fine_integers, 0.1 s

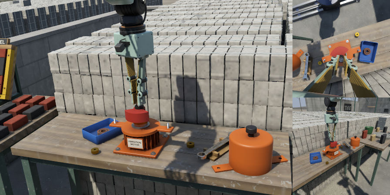R 1014 -60 996, 0 0 -100, 42 91 0, 18. Camera -12 -505 1402, 87 35 -34, 35 -93 -7
101434,-6021,99604,-6833,-30649,-37,1760

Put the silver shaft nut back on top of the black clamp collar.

101433,-6021,99404,-6818,-30663,-33,2790
